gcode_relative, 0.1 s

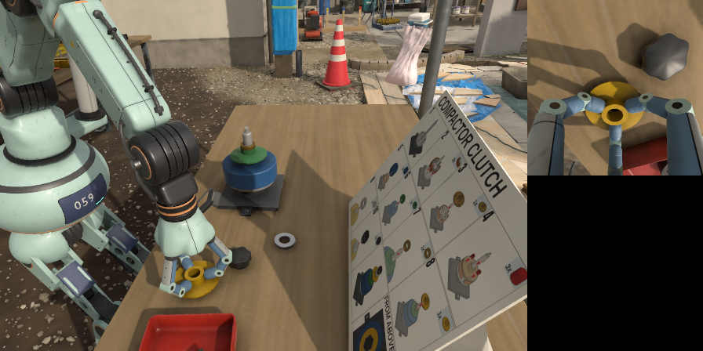R 521 -170 9, 1 0 -100, 85 -53 1, 31, tips 0 -24 133, 20 12 133, -20 12 133. Base. Camera 837 -500 480, -38 76 -52, 91 42 -6

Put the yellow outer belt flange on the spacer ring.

G91 G1 X0.0 Y0.0 Z0.0 A0.0 B0.0 C0.0 S14.9
M100 (thumb) 0.0 4.1 -1.9
M100 (index) -3.2 -2.0 -2.0
M100 (middle) 3.2 -1.7 -2.1
